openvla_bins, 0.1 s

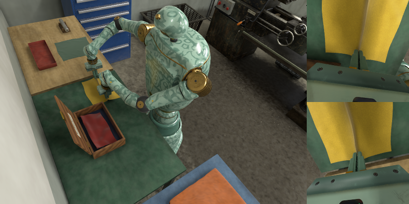R -419 -185 1461, -2 74 67, -86 33 -39, 2. L -314 -38 1354, -18 51 84, 87 -32 38, 2. Base. Camera 1077, 10 -63 -77

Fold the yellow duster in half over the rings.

130 121 117 128 128 128 0 131 121 117 128 128 128 0 128 128 128
